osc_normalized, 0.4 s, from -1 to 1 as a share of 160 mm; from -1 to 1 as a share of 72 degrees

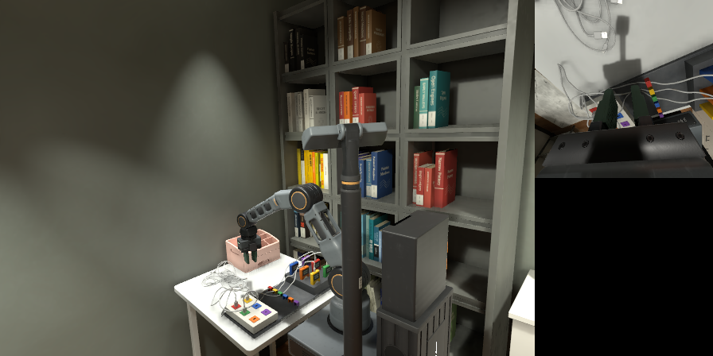R 533 61 161, 1 -1 -100, -29 -96 0, 24. Base. Camera -495 832 762, 74 -65 -18, -67 -74 -6

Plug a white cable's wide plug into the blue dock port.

[0.360, 0.128, -0.162, -0.004, 0.008, 0.588, 0.48, 0.000, 0.000, 0.000]
